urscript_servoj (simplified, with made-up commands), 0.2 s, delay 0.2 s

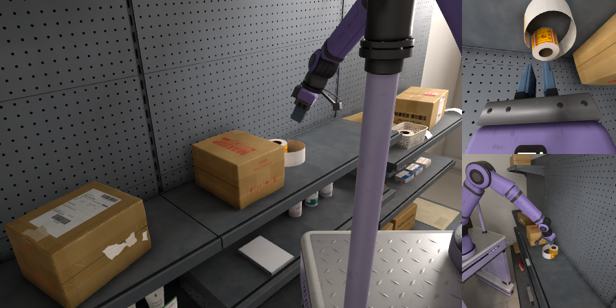R joints -12 37 16 101 18 28 -62, 829 246 151, 13 38 -91, -94 33 0, 15. Camera -276 364 517, 91 9 -41, 8 -100 -6
servoj([-0.2037, 0.6529, 0.2729, 1.7611, 0.3076, 0.4801, -1.0870])
rq_move(213)

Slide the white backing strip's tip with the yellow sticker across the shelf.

servoj([-0.1760, 0.7510, 0.2937, 1.6587, 0.2824, 0.4940, -1.1501])
